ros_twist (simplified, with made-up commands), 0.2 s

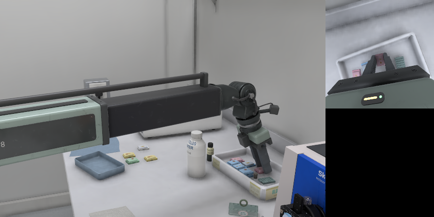R 805 -508 32, 25 -25 -93, -70 -71 0, 27. Camera -274 -714 532, 85 44 -28, 45 -89 -1

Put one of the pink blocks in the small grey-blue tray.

twist: {linear: {x: -0.002, y: 0.002, z: 0.034}, angular: {x: -0.23, y: -0.23, z: 0.00}}
gripper: {position: 0.023}
